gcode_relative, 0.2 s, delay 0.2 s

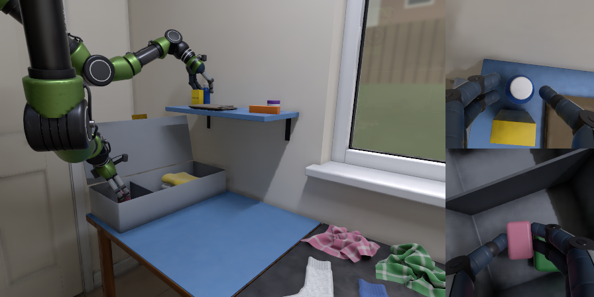R 397 142 81, 42 -11 -90, -28 -96 -2, 25, tips 0 -21 145, 12 21 147, -12 21 146. L 800 113 450, 53 0 -85, 0 -100 0, 49, tips 0 34 145, 12 -33 147, -12 -33 146. Base. Camera -89 -759 467, 74 64 -22, 66 -76 1

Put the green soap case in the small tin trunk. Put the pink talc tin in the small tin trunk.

T1 G91 G1 X0.0 Y-0.4 Z-3.7 A0.0 B0.0 C0.0 S9.6
T2 G91 G1 X0.0 Y0.0 Z0.0 A0.0 B0.0 C0.0 S49.2
